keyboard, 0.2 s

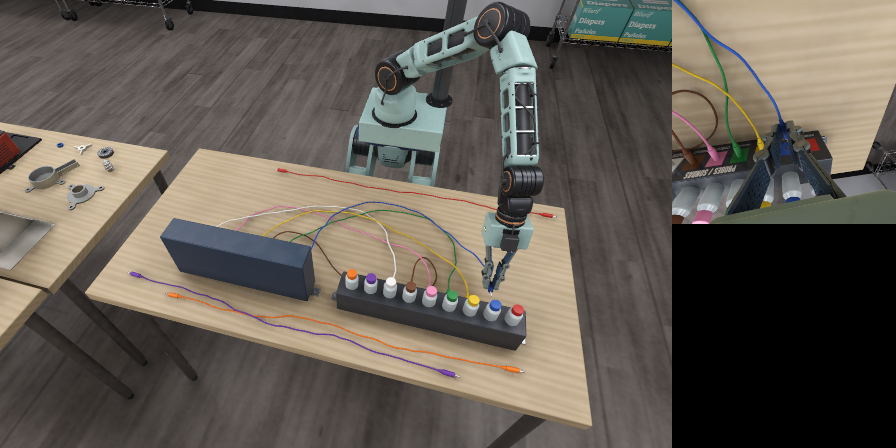R 368 860 548, -4 96 -28, 99 0 -15, 11. Base. Camera 936, -2 75 66, 100 3 0

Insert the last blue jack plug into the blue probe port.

> a4 f12 s14 e5 x11
